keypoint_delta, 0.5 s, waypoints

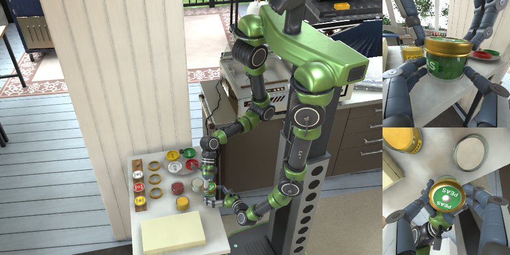R 14 1381 1229, 0 100 0, 21 0 98, 62, tips 0 -40 145, 12 38 146, -12 41 146. L 21 1438 1229, -90 1 44, 44 0 90, 69, tips 0 42 144, 12 -44 147, -12 -45 147. Base. Camera 2336, -3 63 78, 100 5 0

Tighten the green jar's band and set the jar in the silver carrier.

R459426563490501519510501484t500531492i500475495m500472494 L501500501507498515492499480t500511502i500491500m500493500 B500500500
